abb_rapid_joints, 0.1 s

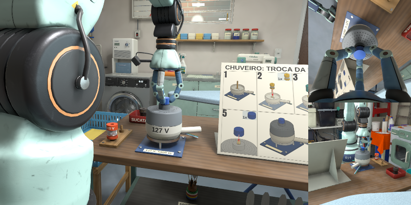R joints -11 5 116 -3 49 -3, 380 70 952, 0 -1 -100, 97 26 0, 23, tips 0 -19 146, 17 10 146, -17 10 146. Torso joints 208. Base. Camera -176 -263 1079, 81 54 -21, 56 -83 2
MoveAbsJ [-10.6,5.4,115.6,-3.0,49.0,-2.6], vmax, fine, tool0;
g_MoveTo 23.1;
Set_thumb [0.0,-19.5,146.0];
Set_index [17.2,9.6,146.1];
Set_middle [-16.9,9.7,146.4];
Set_torso [207.6];
Set_base [0.0,0.0,0.0];

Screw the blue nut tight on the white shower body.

MoveAbsJ [-10.5,5.4,115.5,-2.5,48.8,24.5], vmax, fine, tool0;
g_MoveTo 8.1;
Set_thumb [0.0,-3.9,137.9];
Set_index [-2.4,-1.6,134.7];
Set_middle [3.0,-2.3,134.0];
Set_base [0.0,0.1,0.0];
